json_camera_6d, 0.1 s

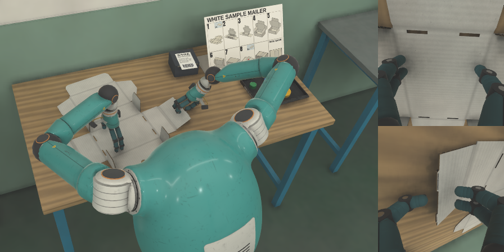R -33 -68 1795, -57 58 59, -66 12 -75, 40, tips 0 -29 129, 12 28 131, -12 28 130. L -311 44 1657, -9 67 74, -55 -65 52, 115, tips 0 67 146, 12 -66 147, -12 -66 147. Base. Camera 2123, 10 -66 -75
{"right": {"position": [-0.033, -0.068, 1.795], "rotation": [0.499, 0.809, -0.312, -0.656, 0.117, -0.745], "gripper": 0.040, "thumb": [0.000, -0.029, 0.129], "index": [0.012, 0.028, 0.131], "middle": [-0.012, 0.028, 0.130]}, "left": {"position": [-0.311, 0.044, 1.657], "rotation": [-0.831, 0.359, -0.425, -0.548, -0.654, 0.521], "gripper": 0.115, "thumb": [0.000, 0.067, 0.146], "index": [0.012, -0.066, 0.147], "middle": [-0.012, -0.066, 0.147]}, "base": [0.000, 0.000, 0.000]}

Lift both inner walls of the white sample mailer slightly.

{"right": {"position": [-0.044, -0.057, 1.797], "rotation": [0.505, 0.803, -0.316, -0.702, 0.169, -0.692], "gripper": 0.040, "thumb": [0.000, -0.029, 0.130], "index": [0.012, 0.028, 0.131], "middle": [-0.012, 0.028, 0.131]}, "left": {"position": [-0.312, 0.052, 1.666], "rotation": [-0.831, 0.359, -0.425, -0.549, -0.652, 0.523], "gripper": 0.115, "thumb": [0.000, 0.067, 0.146], "index": [0.012, -0.065, 0.147], "middle": [-0.012, -0.065, 0.147]}, "base": [0.000, 0.000, 0.000]}
